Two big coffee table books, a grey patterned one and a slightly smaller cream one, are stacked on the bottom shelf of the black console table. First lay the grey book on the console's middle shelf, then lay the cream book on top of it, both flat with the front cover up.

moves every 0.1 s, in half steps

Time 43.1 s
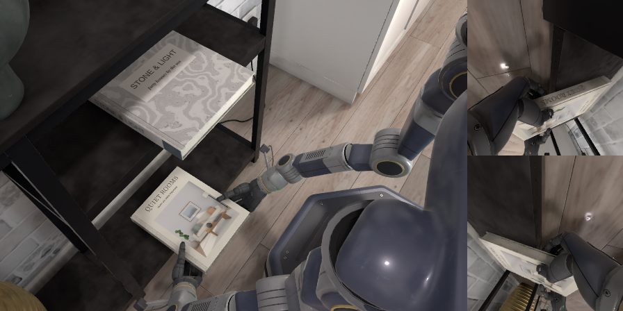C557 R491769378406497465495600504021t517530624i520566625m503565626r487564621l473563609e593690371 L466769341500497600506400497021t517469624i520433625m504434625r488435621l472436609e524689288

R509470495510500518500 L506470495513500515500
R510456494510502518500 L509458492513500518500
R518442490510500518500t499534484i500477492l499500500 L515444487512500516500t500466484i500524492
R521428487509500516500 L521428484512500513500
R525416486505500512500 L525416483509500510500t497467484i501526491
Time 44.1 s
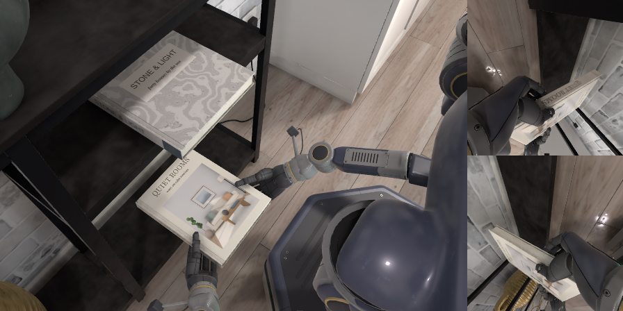C557 R505730371407488465481597515020t519531624i519568625m503565625r487562621l472561609e624687354 L479729334502487599520403487021t519469624i521432626m504435625r488438621l473437608e558689273

R545402484t495533484m501488495 L546406483
R554412479500502506500 L555414481
R564424476 L567426476t495466484
R574432472 L575434473
R581438471t494533484r501498500 L583440470
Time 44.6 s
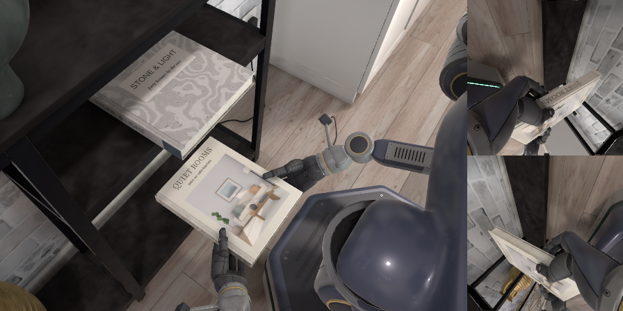C557 R523710365407487466481597515020t518531624i519568625m503565625r487562621l472560609e642676344 L497710328502487599520403487021t519469624i521432626m504434625r488437621l473437608e577680265

R584442468 L587444468
R587444468 L587446468t494467484
R584444468 L585448470e575414473
R572450473e557406476 L575452473e563412466
R561460478e541416480 L565460477e548420473
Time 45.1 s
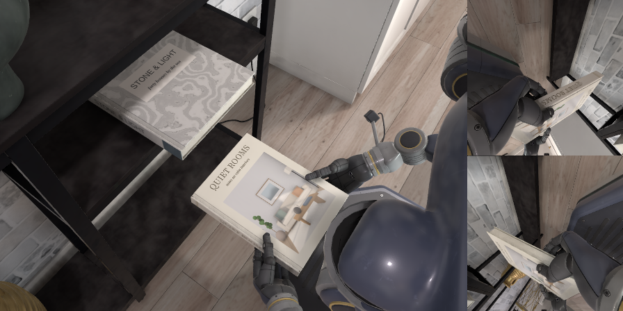C557 R545697357407487466481597515020t517531624i519568625m503565625r488563622l472560609e661651335 L519697320502486599520403486021t518469624i521432626m504434625r488437621l473437608e598658258

R544470483t494533485i501476491r500496499 L545472484e531438478
R528480489 L529480490e518458487
R512488495 L514490495e509480495
hold
L500498500t494467484
hold
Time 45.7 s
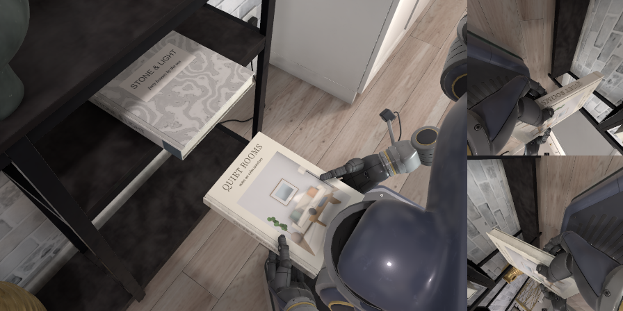C557 R551693355407486465480597515021t517531624i520567625m503565625r487563622l472560609e665641333 L525694318502486599521403486021t517469624i521432626m504434625r488437621l473437608e603648255

Rt493533484i500477492m502488495 L500496500
R499492499 L500492500
R499484499e499486499 L500484500e501486501
R497474500e499476499 L500474500t493467484e500474503
R497466500e497468500 L500466503e500466503
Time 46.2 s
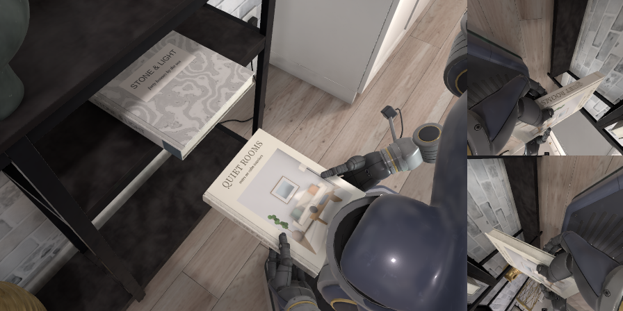C557 R551690355407486465480597515021t516531624i521567625m504565625r487563622l472561609e665638333 L525690318502486599521403486021t517468624i521432626m504434625r488436621l473437608e603645255

R500460500e499462499 L500460503e501460501
R500450500e500456497 L501450501e503454500
R497442500e501452499 L500442500e503452500
R497446500e501454499 L500446500e503454500
R497456500e499460499 L500456500e501458501
